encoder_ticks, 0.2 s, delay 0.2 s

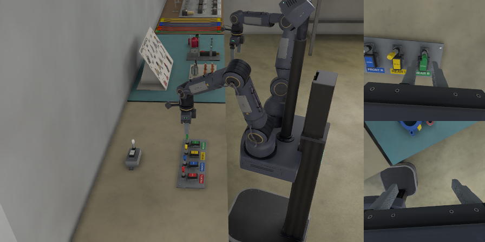R joints -12 3 -27 89 -18 83 -14, 377 -389 246, 0 0 -100, 0 -100 0, 110. L joints -3 15 -1 109 -23 58 35, 408 239 107, 0 0 -100, 35 -94 1, 28. Torso joints 497. Base. Camera -231 1576 1177, 37 -74 -57, -90 -43 -3
1915,2077,1741,3065,1839,2996,1891,110,2011,2224,2031,3293,1785,2704,2449,28,497,0,0,2048

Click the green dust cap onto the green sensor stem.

1915,2077,1740,3065,1839,2995,1891,110,1972,2146,2055,3199,1812,2889,2437,62,497,0,0,2048
